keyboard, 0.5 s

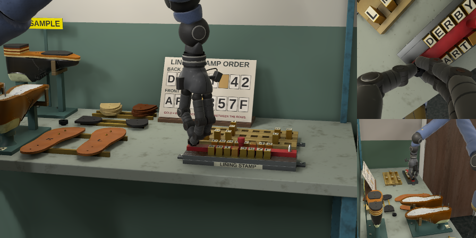R 39 427 1480, 0 100 1, 51 1 -86, 3, tips 0 -10 173, 15 7 176, -15 22 180. Base. Camera 1294, 0 25 97, 100 1 0

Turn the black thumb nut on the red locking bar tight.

> d2 r2 s1 e1 x2
